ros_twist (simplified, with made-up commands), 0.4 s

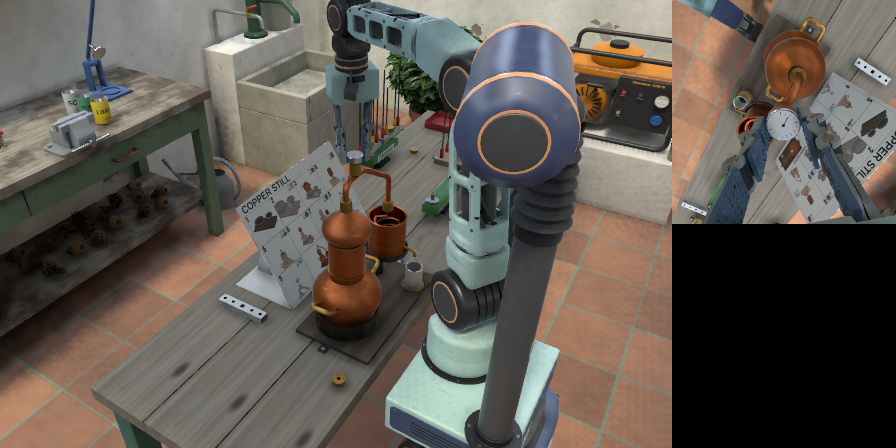R 376 -183 1221, -1 -2 -100, 70 72 -3, 34. Base. Camera -194 738 1787, 46 -68 -57, -84 -55 -2

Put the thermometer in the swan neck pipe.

twist: {linear: {x: 0.000, y: 0.000, z: -0.015}, angular: {x: 0.00, y: 0.00, z: 0.00}}
gripper: {position: 0.024}
cmd_vel: {linear: {x: 0.000, y: 0.000}, angular: {z: 0.000}}
